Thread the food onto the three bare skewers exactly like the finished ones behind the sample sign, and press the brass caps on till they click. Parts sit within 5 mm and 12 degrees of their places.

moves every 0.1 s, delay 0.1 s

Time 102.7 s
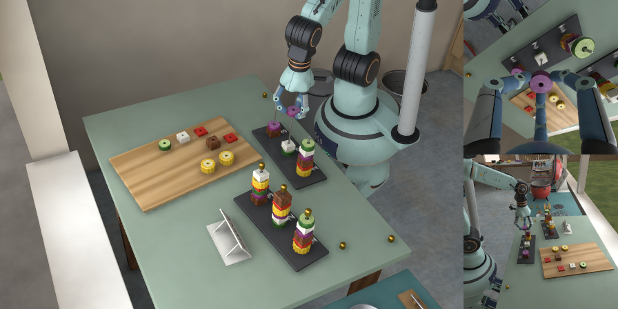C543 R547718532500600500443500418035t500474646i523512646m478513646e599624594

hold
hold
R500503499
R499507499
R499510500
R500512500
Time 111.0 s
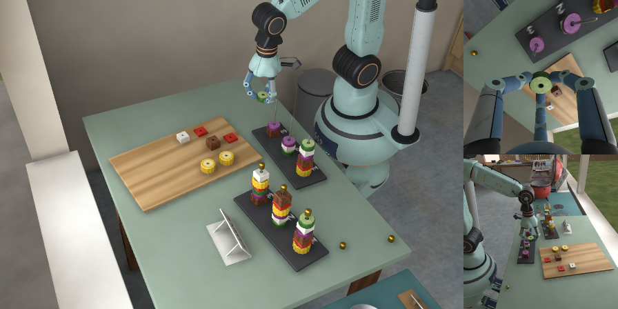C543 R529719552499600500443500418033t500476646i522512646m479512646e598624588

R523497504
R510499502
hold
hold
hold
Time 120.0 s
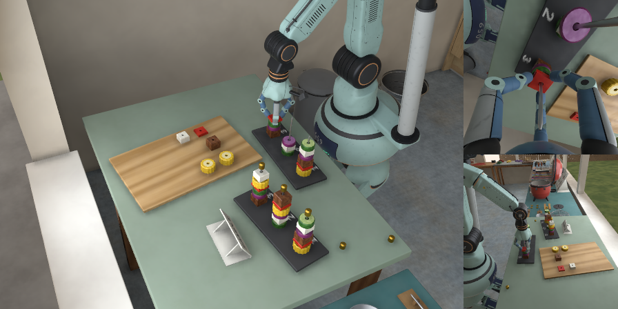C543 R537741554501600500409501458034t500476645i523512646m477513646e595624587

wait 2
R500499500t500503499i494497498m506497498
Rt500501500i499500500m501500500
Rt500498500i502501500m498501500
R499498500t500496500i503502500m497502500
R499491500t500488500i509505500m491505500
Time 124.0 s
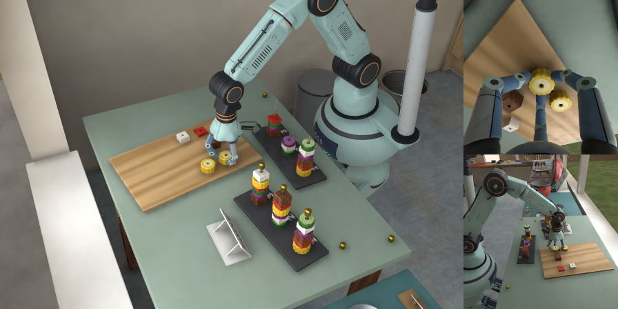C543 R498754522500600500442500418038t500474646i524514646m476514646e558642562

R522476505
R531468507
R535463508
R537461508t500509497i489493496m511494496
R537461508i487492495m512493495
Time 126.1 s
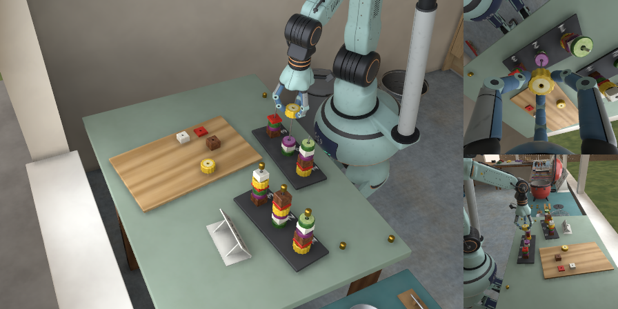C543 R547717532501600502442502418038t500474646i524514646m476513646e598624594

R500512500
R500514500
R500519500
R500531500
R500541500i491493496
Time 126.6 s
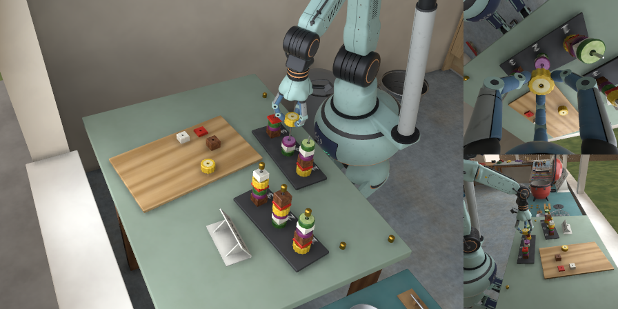C543 R547726532501600503442503418038t500474646i524514646m476513646e596624591

R500539501
R500530501t500509497i489493496m511494496
R501515500t500510496i488492495m512493495
R501505500t500511496i487492494m513493495
Rt500509497i489493496m511494496
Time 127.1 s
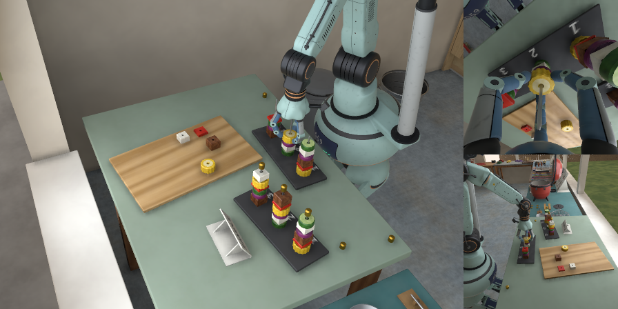C543 R547741532501600503442503418038t500474646i524513646m476513646e589625583

Rt500507498i491494497m509495497
hold
hold
Rt500503498i495497498m505497498
R500499500t500500499i499500500m501500500
Rt500498500i502501500m498501500
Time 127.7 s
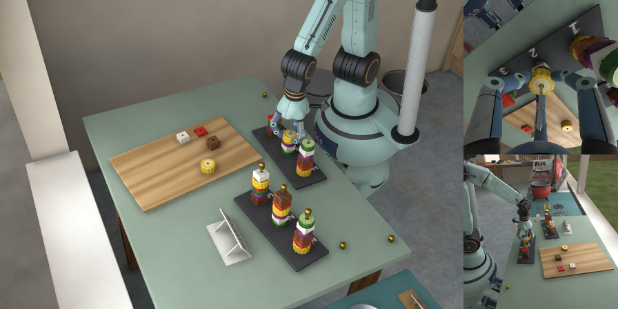C543 R547741532501600503442503418039t500473646i524514647m476514646e590625583

R500498500t500496500i504502500m497502500
R500492500t500489501i509505500m491505500
R497486499t500487500i511506500m489506500
R485482496t500490500i508505500m492505500
R472483491
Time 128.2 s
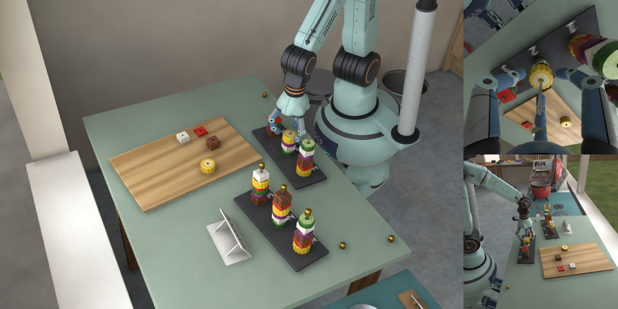C543 R547738532501600503442503418057t500464647i532518647m469518647e591625585

R461495487500500500500t500499500i501501500
R454506485
R452512485499500501500
R452514485
R452515485
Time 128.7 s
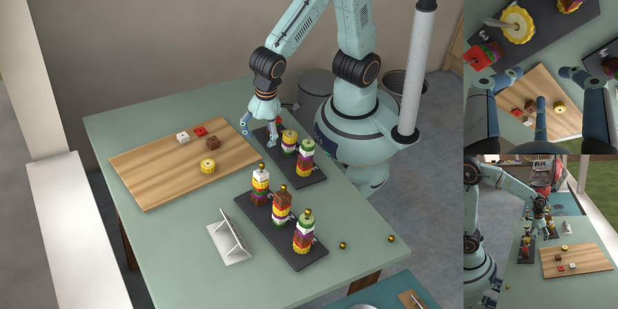C543 R523737525501600502442502418066t500459646i536521647m465521646e580629575

R452515485499500501500
R452515485
R453515485
R454515485499500501500
R457513487
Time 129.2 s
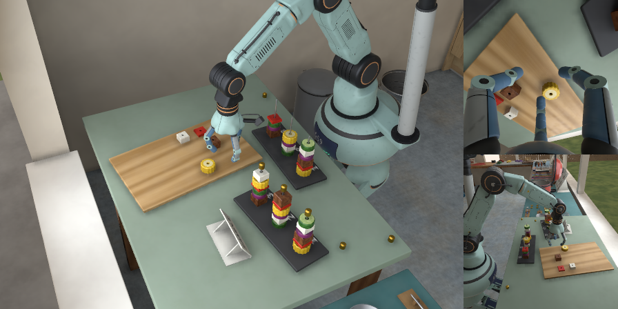C543 R500744518502600501442502418066t500459646i536521647m465521646e560640562

R468510490
R479507493
R490503496
hold
hold
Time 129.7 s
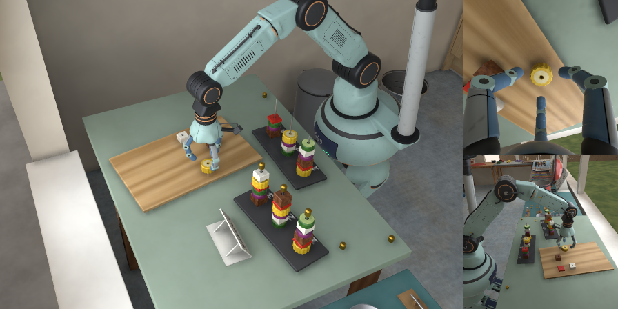C543 R484749513501600501442501418066t500459646i536521647m465521646e550650556

hold
hold
R500511500t500512500i489494500m510494500
R500519500
R499516500t500512500i489494500m510494500
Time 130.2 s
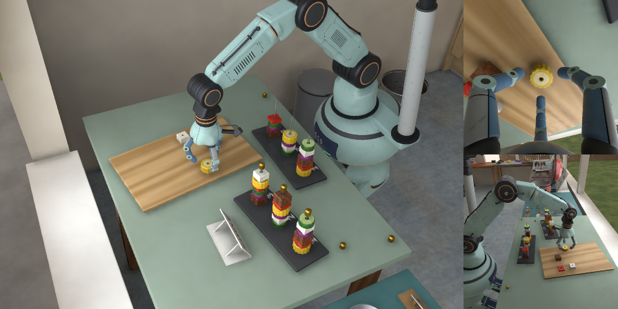C543 R485752513501600501442501418057t500465647i531518647m468519647e549651556

R499508500t500502500i496498500m504497500
Rt500504499i495496498m505497499
Rt500507498i490494496m509495497
Rt500511496i486492494m513493494
hold
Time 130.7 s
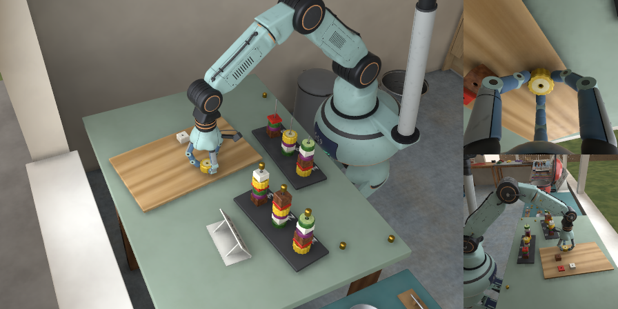C543 R484755513501600500442501418039t500473646i523514646m476514646e548652555

R500497500i488493495
R501494500
R506491504
R512489509m511494496
R521481516
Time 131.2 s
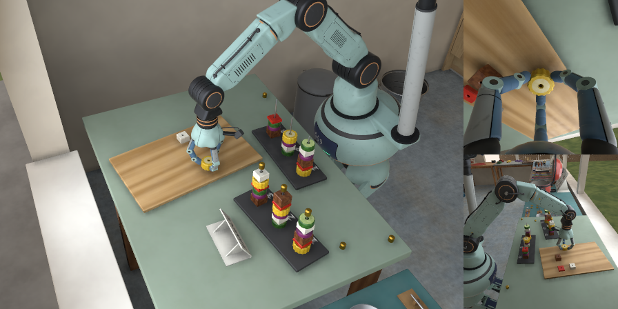C543 R486752514501600500442501418038t500473646i523514646m477514645e549651556

R528474523
R533471526500500500500
R535470527
R535469528
R535469528
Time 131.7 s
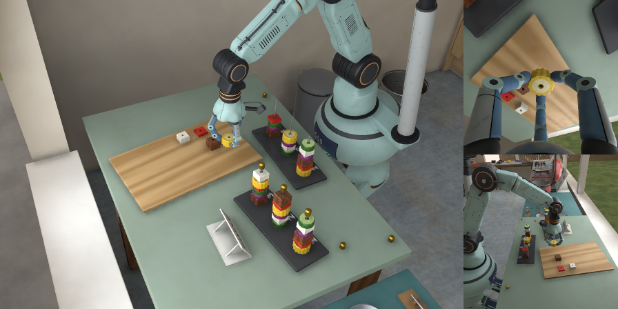C543 R503738527500600500442500418038t500473646i523514646m477514646e565636567

R535469528
R535469528
R536469529
R536472528
R536477529
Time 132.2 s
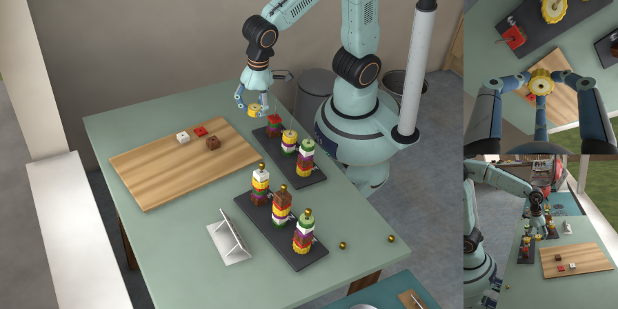C543 R522721542499600500442499418038t500473646i523514646m476514646e588626583

R536483529
R528491522
R517498513
R508501506
hold
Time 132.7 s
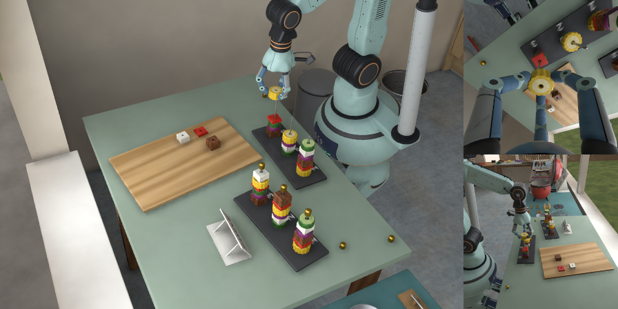C543 R537716553500600500442500418038t500473646i523514646m476514646e607624594

hold
hold
hold
R501504501502500499500
R502508502503500499500
R501511501
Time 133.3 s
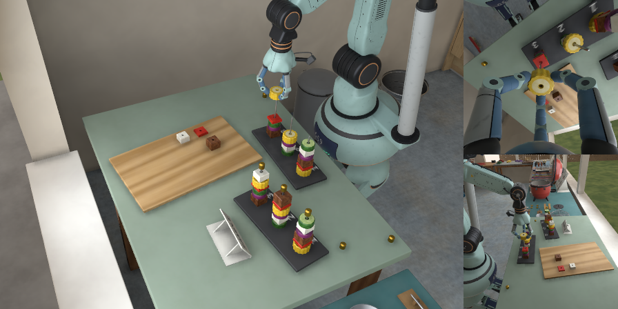C543 R537716553500600501442501418038t500473646i523514646m476514646e606624594

R500512500501500500500
R500512500
R500512500
R500523501
R500534501
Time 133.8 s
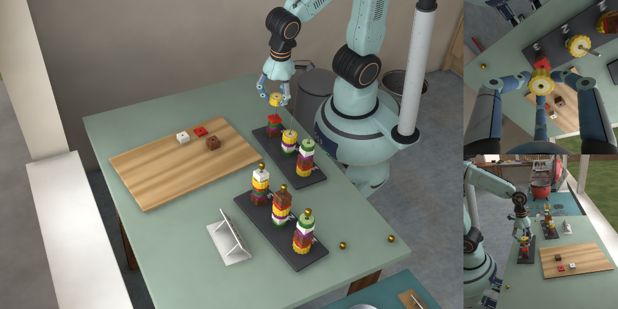C543 R537723554501600504443504418038t500473646i523514646m477514646e603624592

R500532500
R500523500
R501512501
R501504501
hold
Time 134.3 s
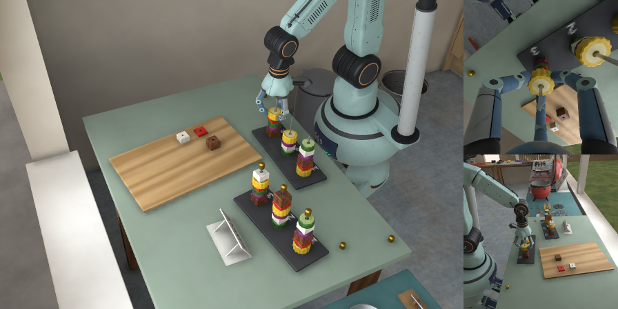C543 R537737554501600504442504418038t500474646i523514646m477514646e597624588

R500500500
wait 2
R500499500t500504499i494496498m506497498
Rt500501500i499500500m501500500
Rt500498500i502501500m498501500
R500498500t500496500i503502500m496502500
R500492500t500489500i510505500m491505500
R498485500t500488500i511506500m490506500
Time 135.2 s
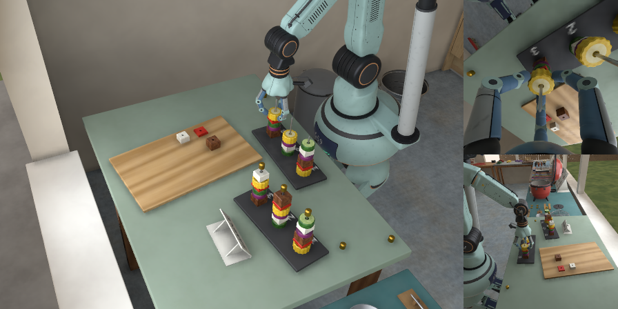C543 R537736554501600504442504418043t500471646i525515646m474515646e597624588

R489479500i508504500m492504500
R477478500500499500500t500496500i504502500
R464493500500497500500
R455511500499497500500
R452520500499497500500
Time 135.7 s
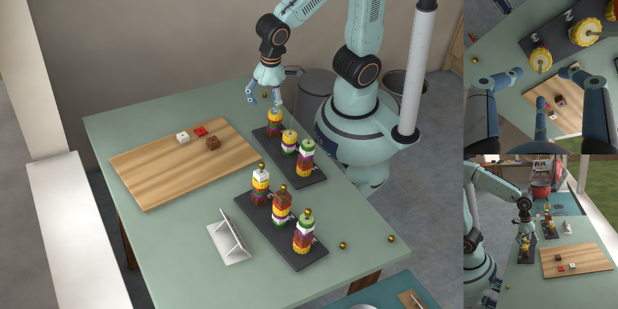C543 R528728554501600503444503417065t500460646i535520646m465520646e595624587

R451521500499497501500
R452521500499497501500
R452521500499496501500
R451522499499496501500
R452522500499497501500
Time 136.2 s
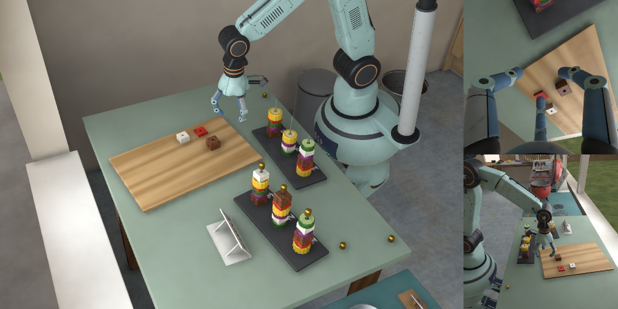C543 R502739554502600501449502414065t500460646i535520646m465520646e571631577

R454523500499497502500
R458522500499497502500
R471518500
R483514500
R493508499
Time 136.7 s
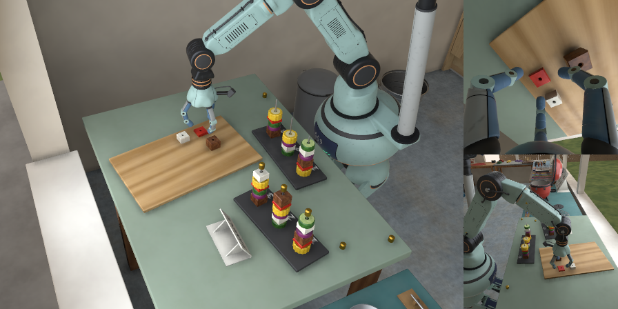C543 R479750554501600500454500411065t500460646i535520646m465520646e551643573

hold
hold
hold
hold
R501509500t500511500i490494500m510495500
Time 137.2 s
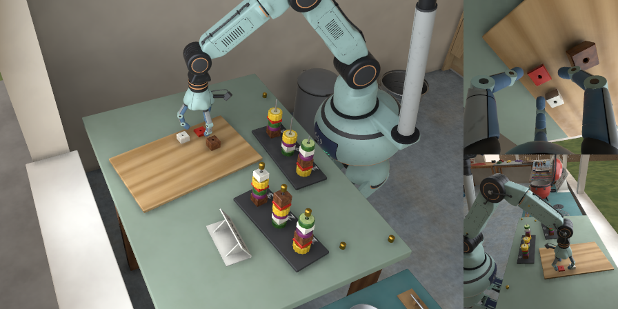C543 R477752554500600500454500411065t500460646i535520646m465520646e549645573

R501517500
R501514499t500511500i490494500m510494500
R500507499t500511500i490494500m510494500
R501503500t500501500i498499500m501499500
Rt500503499i494497498m505497498
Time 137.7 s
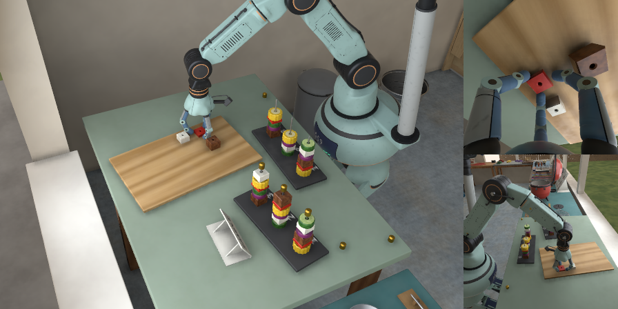C543 R477757554500600500454500411043t500471646i525515647m474515646e547646572

Rt500507497i492495496m510493496
Rt500510496i489494495m513491494
Rm511492496
R500501500t500510496i490495496m512492495
R500498500t500510497
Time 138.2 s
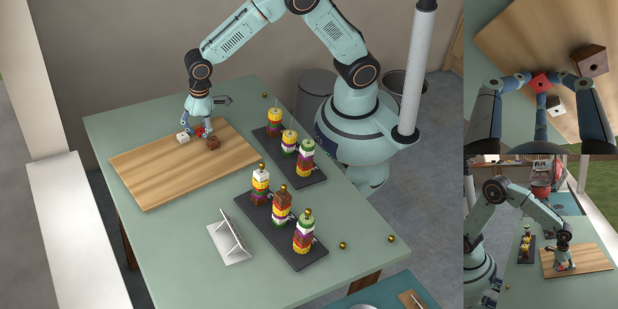C543 R478757554500600500454500411034t500474646i519511645m477514645e547646572

R501495500
R504490499t500508498i495495498m507492497
R510486497t500507498i498497499m503493498
R521479493i501499500m503491498
R531474490500502500500t500507497
